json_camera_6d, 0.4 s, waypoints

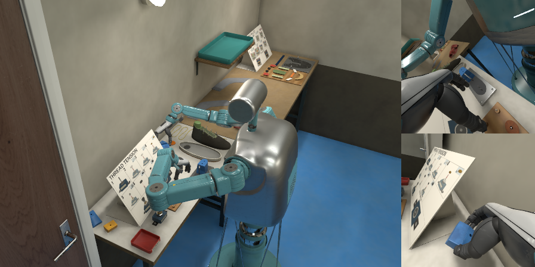R -212 65 2102, 9 98 19, -96 14 -23, 50, tips 15 12 125, 21 77 125, 4 78 126. L -95 215 1874, -4 81 59, -56 47 -68, 85, tips 15 3 125, 21 -97 125, 4 -97 125. Base. Camera 1405, 2 -81 -59
{"right": {"position": [-0.212, 0.065, 2.102], "rotation": [0.248, 0.162, -0.955, -0.964, 0.137, -0.227], "gripper": 0.050, "thumb": [0.015, 0.012, 0.125], "index": [0.021, 0.077, 0.125], "middle": [0.004, 0.078, 0.126]}, "left": {"position": [-0.095, 0.215, 1.874], "rotation": [0.824, 0.362, -0.436, -0.565, 0.468, -0.680], "gripper": 0.085, "thumb": [0.015, 0.003, 0.125], "index": [0.021, -0.097, 0.125], "middle": [0.004, -0.097, 0.125]}, "base": [0.000, 0.000, 0.000]}

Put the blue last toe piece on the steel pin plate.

{"right": {"position": [-0.175, 0.052, 2.082], "rotation": [0.540, 0.083, -0.838, -0.806, 0.337, -0.486], "gripper": 0.036, "thumb": [0.017, 0.040, 0.119], "index": [0.020, 0.060, 0.122], "middle": [0.004, 0.066, 0.123]}, "left": {"position": [-0.128, 0.237, 1.832], "rotation": [0.991, -0.032, -0.126, -0.091, 0.521, -0.849], "gripper": 0.086, "thumb": [0.015, 0.004, 0.125], "index": [0.021, -0.097, 0.125], "middle": [0.004, -0.096, 0.125]}, "base": [0.000, 0.000, 0.000]}
